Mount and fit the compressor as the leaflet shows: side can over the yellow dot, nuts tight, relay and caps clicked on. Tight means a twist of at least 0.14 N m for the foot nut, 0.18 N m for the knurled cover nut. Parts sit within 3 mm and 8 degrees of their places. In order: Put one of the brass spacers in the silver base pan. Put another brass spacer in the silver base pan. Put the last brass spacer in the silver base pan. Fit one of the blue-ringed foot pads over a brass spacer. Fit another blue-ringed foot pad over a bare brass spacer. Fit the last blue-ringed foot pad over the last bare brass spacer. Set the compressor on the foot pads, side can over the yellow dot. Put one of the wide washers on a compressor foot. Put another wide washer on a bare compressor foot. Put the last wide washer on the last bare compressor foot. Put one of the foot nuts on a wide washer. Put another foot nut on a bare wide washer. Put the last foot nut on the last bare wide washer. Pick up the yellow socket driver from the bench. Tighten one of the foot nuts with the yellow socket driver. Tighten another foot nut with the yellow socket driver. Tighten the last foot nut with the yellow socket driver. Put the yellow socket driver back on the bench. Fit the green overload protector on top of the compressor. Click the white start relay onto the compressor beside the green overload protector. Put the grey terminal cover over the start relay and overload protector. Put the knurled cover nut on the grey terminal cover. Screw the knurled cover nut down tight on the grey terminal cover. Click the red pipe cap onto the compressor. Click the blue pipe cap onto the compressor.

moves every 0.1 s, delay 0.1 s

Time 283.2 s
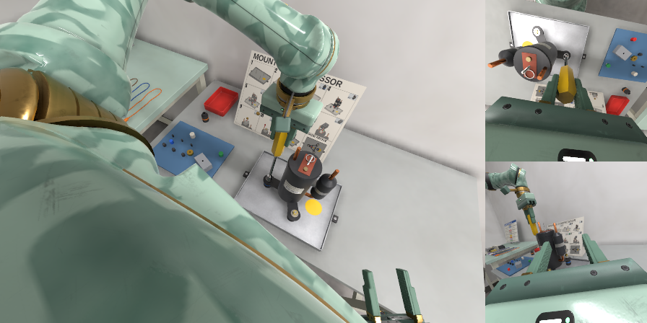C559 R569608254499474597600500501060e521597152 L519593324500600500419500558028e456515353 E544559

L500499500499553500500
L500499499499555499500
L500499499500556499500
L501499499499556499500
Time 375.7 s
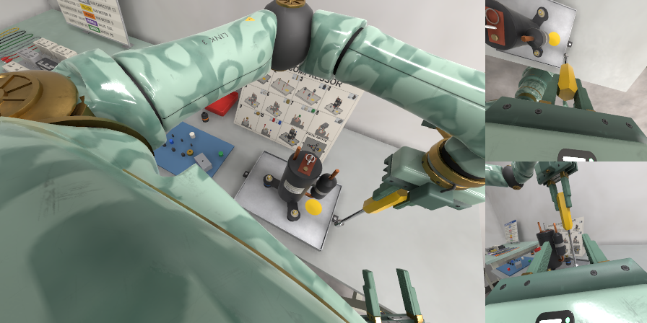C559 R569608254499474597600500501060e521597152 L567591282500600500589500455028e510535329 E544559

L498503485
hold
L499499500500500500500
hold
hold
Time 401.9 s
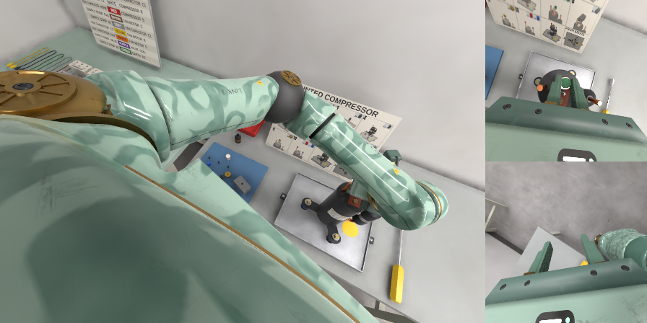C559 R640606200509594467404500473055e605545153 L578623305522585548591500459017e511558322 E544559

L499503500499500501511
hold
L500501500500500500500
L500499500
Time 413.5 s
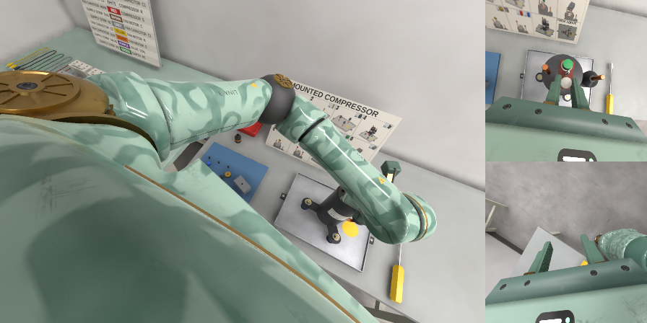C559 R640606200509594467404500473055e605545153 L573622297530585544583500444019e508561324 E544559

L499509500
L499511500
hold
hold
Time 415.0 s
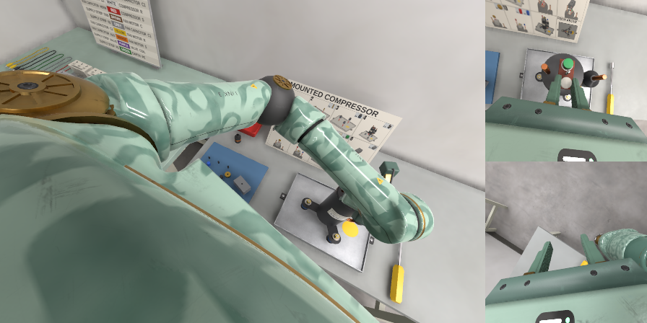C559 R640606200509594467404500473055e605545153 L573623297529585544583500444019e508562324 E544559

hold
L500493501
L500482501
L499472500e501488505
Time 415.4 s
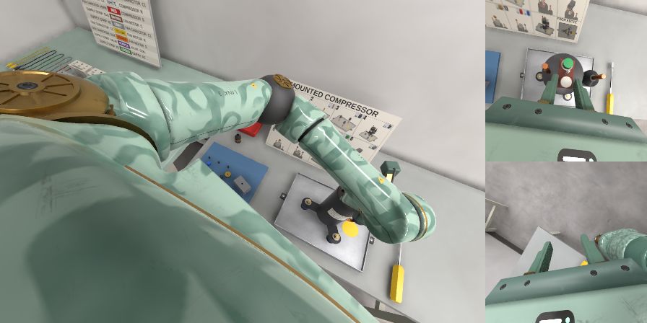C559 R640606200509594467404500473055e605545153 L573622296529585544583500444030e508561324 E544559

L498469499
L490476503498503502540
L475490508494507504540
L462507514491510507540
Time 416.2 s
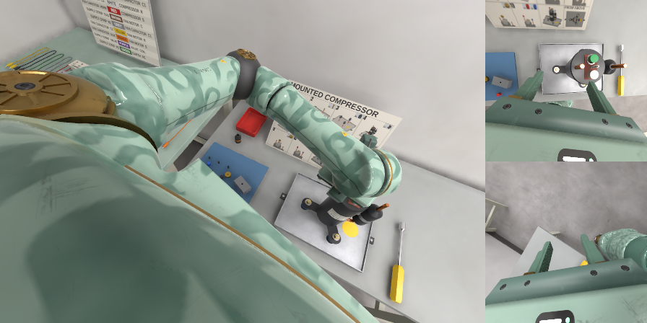C559 R640606200509594467404500473055e605545152 L556617303526593526572499430084e491560340 E544559

L461532522496507501500
L462532525498505499500
L464532526500504496500
L464531526501502494500
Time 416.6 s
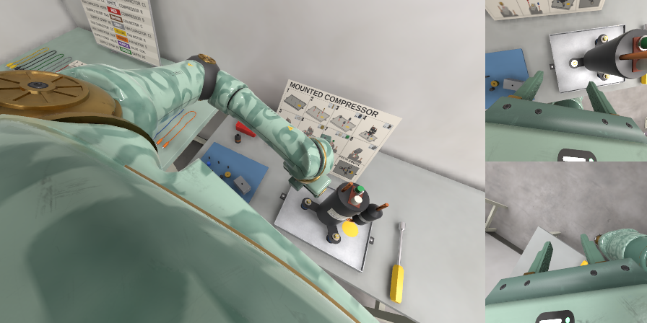C559 R640606200509594467404500473055e605545153 L539631313526595518564497423084e469565347 E544559

L463530524502501494500
L461529523504500494500
L458528520505500495500
L456527518505499495500
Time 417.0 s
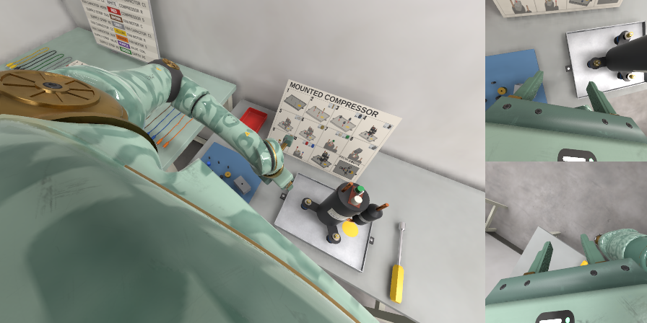C559 R640606200509594467404500473055e605545153 L524644323534592521561495421084e447568347 E544559

L455526517506499496500
L457528515506499496500
L459532512506499497500
L467533508505499497500
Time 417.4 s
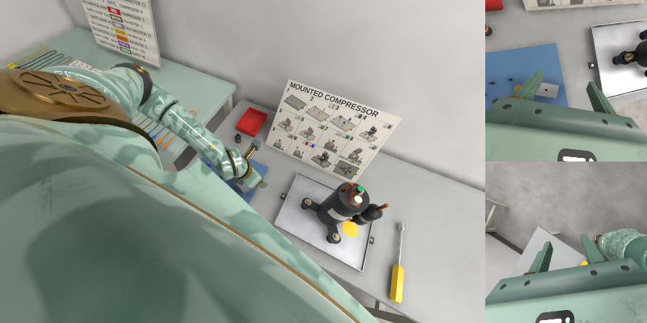C559 R640606200509594467404500473055e605545153 L505656330539588528562497421084e430568344 E544559

L478531504
L489522501502500499500
L496510500
hold
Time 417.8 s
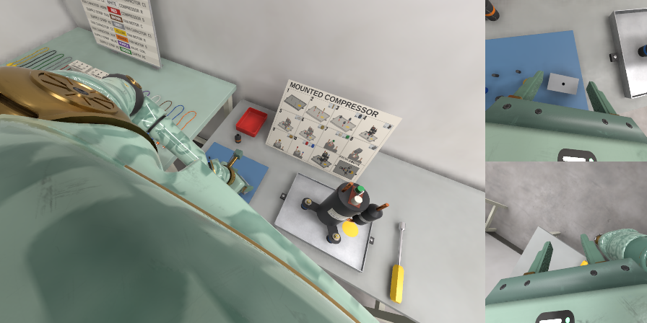C559 R640606200509594467404500473055e605545153 L495668332541585533562500422084e425572339 E544559

hold
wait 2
L501500500
L501499499
hold
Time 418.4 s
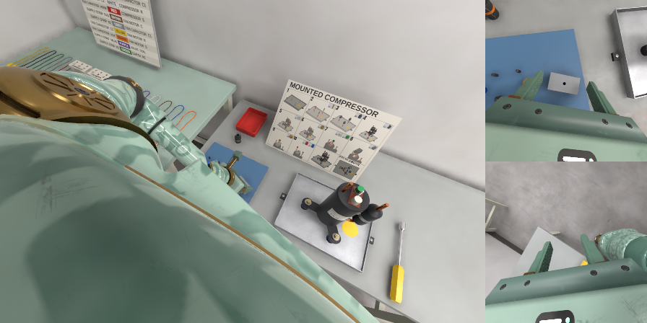C559 R640606200509594467404500473055e605545153 L495669332541585533562500422084e425572339 E544559

hold
L500500500
hold
L500506500500500500495
L500516501
L500520501
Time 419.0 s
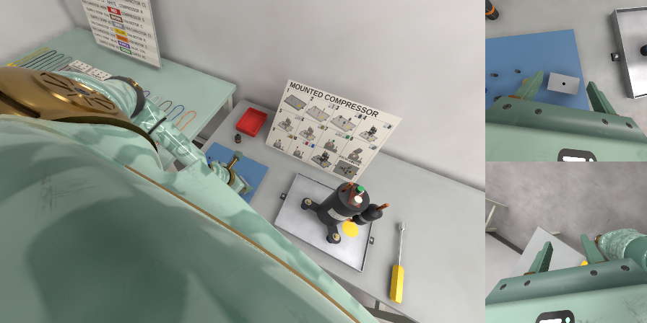C559 R640606200509594467404500473055e605545153 L495669332541585533562500422082e426573339 E544559

L499516500
L499509500
L499504499
hold
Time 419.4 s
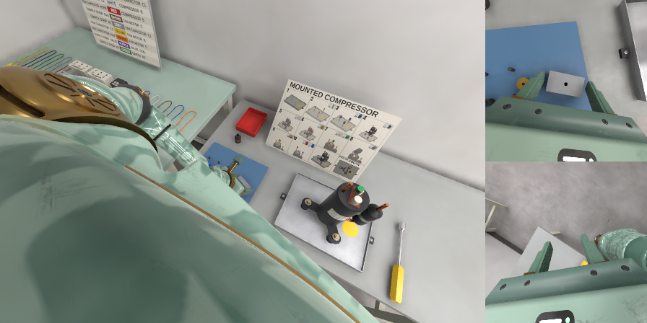C559 R640606200509594467404500473055e605545153 L495676333541585533562500422079e428577337 E544559

hold
L500500500500500500460
L500500500500500500460
L500499500500500500460
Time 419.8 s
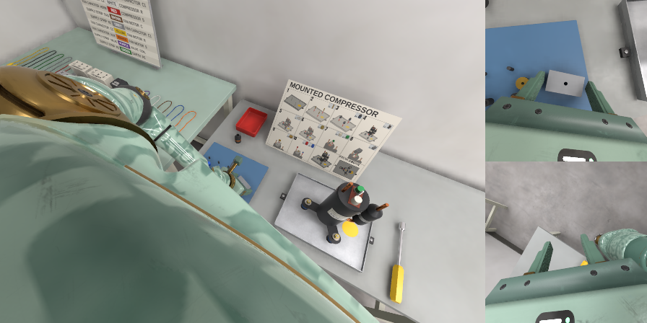C559 R640606200509594467404500473055e605545153 L495676332541585533562500422068e428577337 E544559

L500499500500500500490
L500500500500500500490
L500500500500500500490
L500497500
L499485500
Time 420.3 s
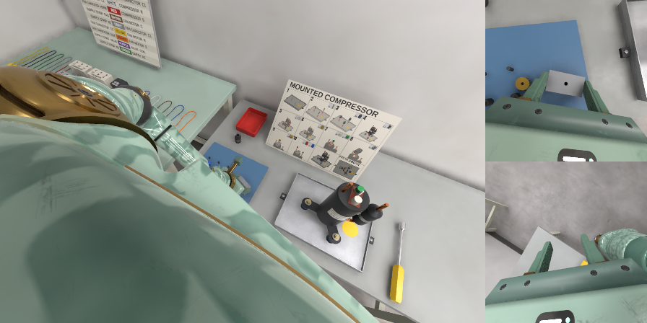C559 R640606200509594467404500473055e605545153 L495676332541585533562500422066e428577337 E544559

L499473500
L499469500
L500471500
L500482500
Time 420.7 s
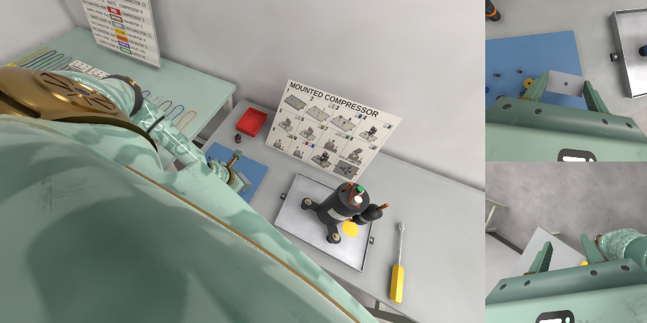C559 R640606200509594467404500473055e605545153 L495666332541585533562500422066e425572339 E544559

hold
hold
hold
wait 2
L507487498500503500500
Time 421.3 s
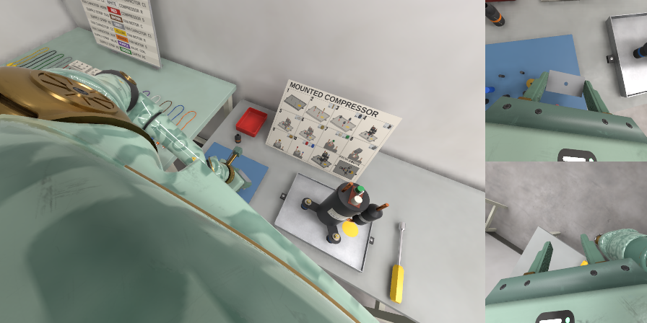C559 R640606200509594467404500473055e605545153 L495663332541585533562500422066e423569340 E544559

L515474495500507500500
L525466490500511500500
L533465487500515500500
L539465486500518500500e520488514
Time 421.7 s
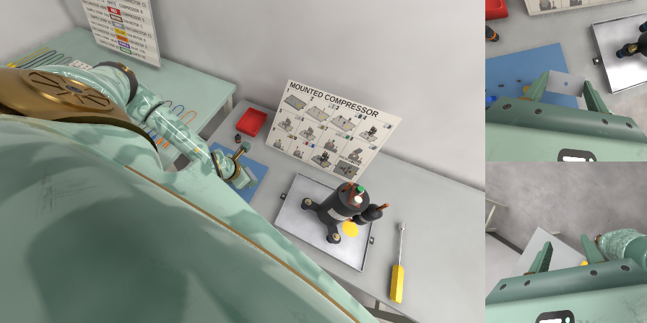C559 R640606200509594467404500473055e605545153 L503652330545585528553500415066e424566342 E544559

L540466485499519500500e525487515
L540466485499519500500
L540466485500519500500
L540466485500518500500
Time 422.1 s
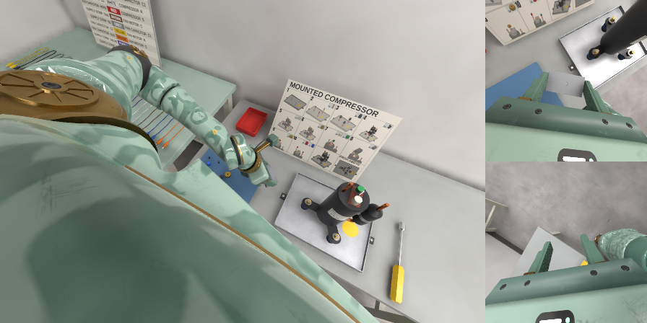C559 R640606200509594467404500473055e605545153 L519638324551585514528500404066e433561348 E544559

L539466484500518500500
L539466484500519500500
L539467485500519500500
L539467485500518500500
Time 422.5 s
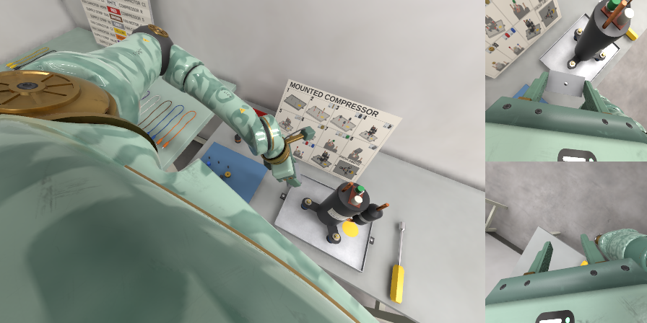C559 R640606200509594467404500473055e605545153 L536624317553585501501500400066e447554353 E544559

L539466485500518499500
L539466485500519499500
L538467485499519500500
L538470484499518500500
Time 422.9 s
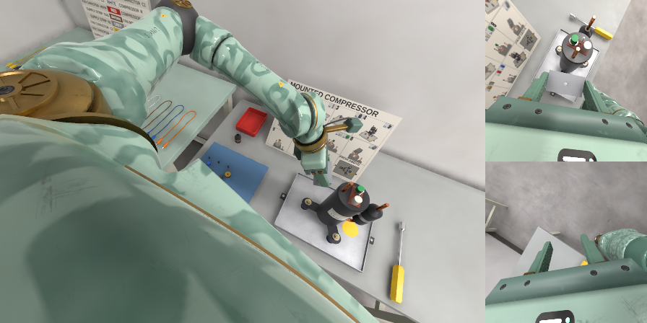C559 R640606200509594467404500473055e605545153 L553610311551585486474500403066e463543354 E544559

L538477484500518500500
L530494485500514500500
L520508488500508500500
L510510494500503499500
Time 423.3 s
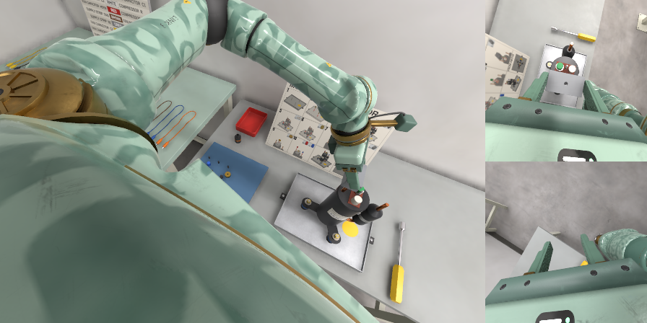C559 R640606200509594467404500473055e605545153 L567604305546585475453499412066e478536351 E544559

hold
L499500500
L498500500500500500500
L499500500
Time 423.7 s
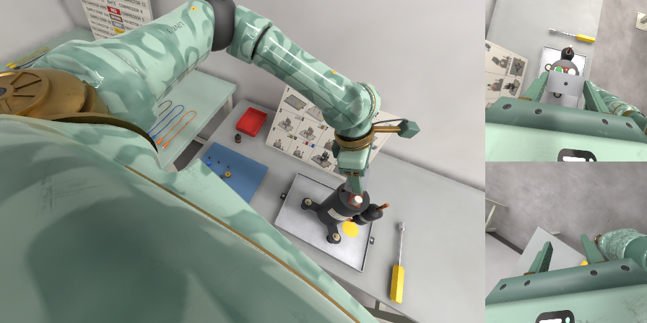C559 R640606200509594467404500473055e605545153 L569605304547585474452500412066e482539350 E544559

hold
L501500499
L507503495
L514506492
L518507490
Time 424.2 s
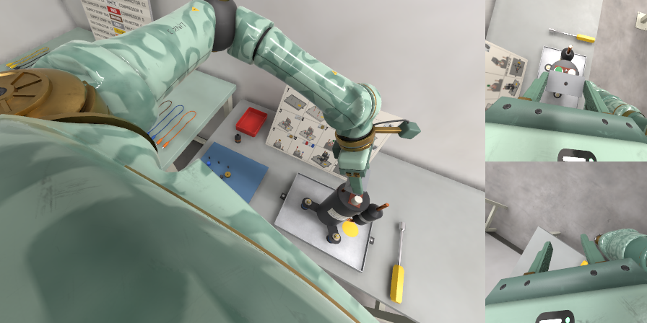C559 R640606200509594467404500473055e605545153 L570606303546585474452500412066e483539349 E544559

L518506490
L511505494
L503504498
L499503500
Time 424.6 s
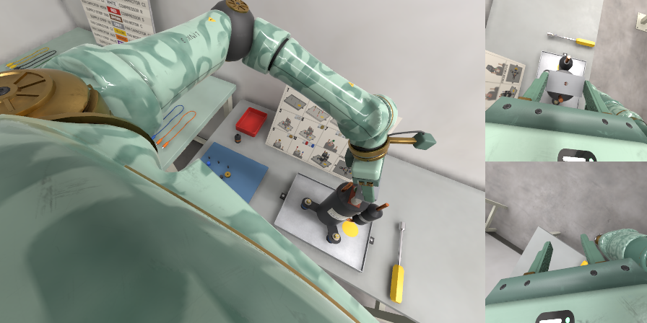C559 R640606200509594467404500473055e605545153 L576609299546585474452500412066e489541346 E544559

L499502500
L500503500
L500505500
L500506500
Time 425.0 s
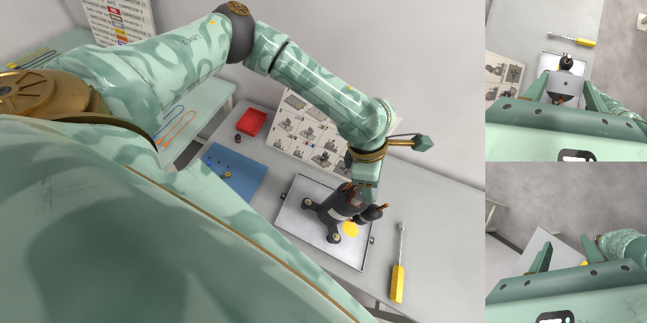C559 R640606200509594467404500473055e605545153 L577610299546585474452500412066e490543346 E544559

L499506500
hold
hold
hold
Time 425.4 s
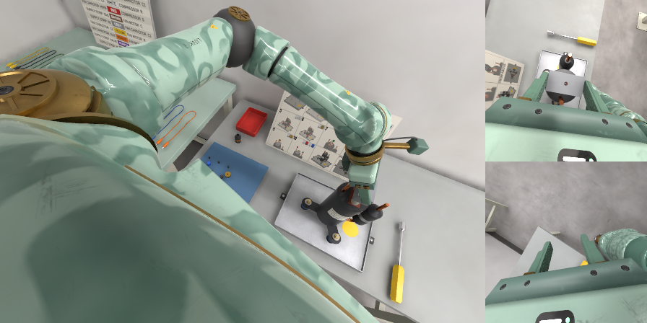C559 R640606200509594467404500473055e605545153 L576613299546585474452500412066e490544345 E544559

hold
L500508500
L500517500
L500520499
L499517500
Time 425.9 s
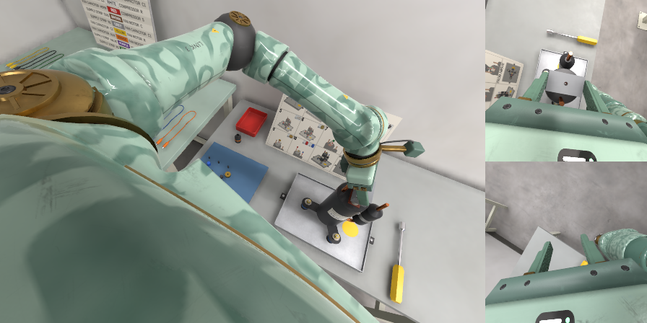C559 R640606200509594467404500473055e605545153 L577616299546585474452500412066e490546345 E544559

L499510500
hold
hold
hold
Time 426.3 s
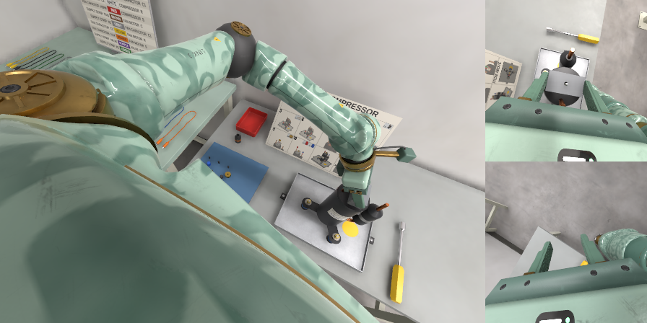C559 R640606200509594467404500473055e605545153 L577620299547585474452500412066e490549344 E544559

L500503500500500500514
hold
hold
hold
